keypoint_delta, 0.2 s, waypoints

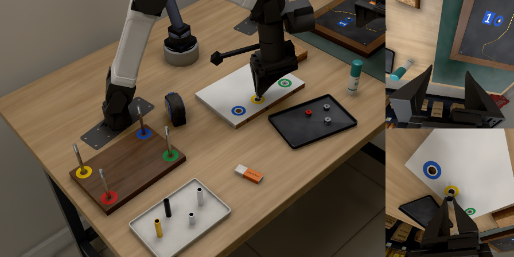R 110 776 922, 11 99 0, -20 3 98, 14. L 408 699 1101, 4 100 -3, 74 -1 67, 75. Camera 826, -5 70 72, 100 7 0

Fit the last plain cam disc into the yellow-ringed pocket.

R498503501502500510506500491 L500500500
